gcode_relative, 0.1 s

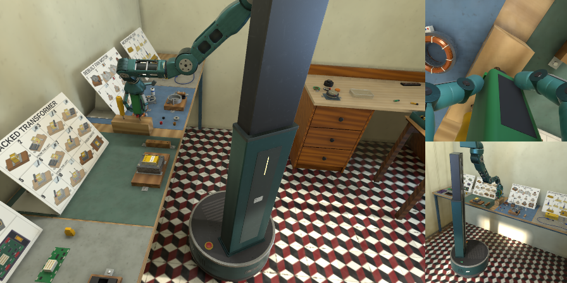R 374 399 940, 0 1 -100, -87 49 0, 41, tips 0 -24 152, 27 16 152, -27 16 152. Base. Camera -741 539 1573, 71 -36 -61, -42 -91 4

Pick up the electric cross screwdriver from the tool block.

G91 G1 X0.4 Y-0.1 Z6.6 A0.0 B0.0 C0.0 S23.5
M100 (thumb) 0.0 3.0 -1.8
M100 (index) -3.5 -1.9 -3.2
M100 (middle) 2.5 -1.8 -3.2
